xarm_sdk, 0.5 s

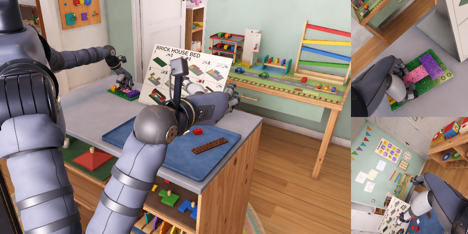R 442 -243 1174, 40 92 3, 90 -39 -19, 96, tips 15 -12 123, 21 106 124, 4 106 125, -13 107 122, -28 104 102. L 465 657 794, -19 -23 -95, -89 -38 27, 15, tips 20 -27 107, 17 -67 110, 6 -45 63, -10 -43 56, -22 -42 50. Base. Camera 123 -782 1421, 36 80 -47, 92 -40 2
right.set_servo_cartesian([442.1, -242.6, 1174.3, -81.7, -78.9, -31.7])
right.set_gripper_position(850)
right.move_thumb(15.0, -12.0, 123.1)
right.move_index(21.1, 105.6, 124.2)
right.move_middle(4.0, 106.3, 125.3)
right.move_ring(-12.5, 106.7, 121.6)
right.move_little(-28.1, 104.4, 102.2)
left.set_servo_cartesian([465.0, 656.7, 793.7, 164.5, -7.7, -64.7])
left.set_gripper_position(129)
left.move_thumb(20.0, -26.7, 106.8)
left.move_index(16.9, -67.2, 109.6)
left.move_middle(6.3, -45.3, 62.6)
left.move_ring(-10.0, -43.3, 55.6)
left.move_little(-21.8, -41.9, 50.5)
base.move(0.0, 0.0, 0.0)

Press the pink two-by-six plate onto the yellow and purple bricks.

right.set_servo_cartesian([442.9, -242.3, 1173.7, -81.8, -78.9, -31.6])
left.set_servo_cartesian([464.6, 657.5, 784.7, 164.2, -7.7, -64.7])
left.set_gripper_position(1)
left.move_thumb(20.7, -41.0, 98.8)
left.move_index(18.9, -53.1, 104.5)
left.move_middle(6.3, -44.5, 62.4)
left.move_ring(-10.1, -43.5, 55.4)
left.move_little(-21.4, -41.9, 50.5)
base.move(-0.1, 0.1, 0.0)
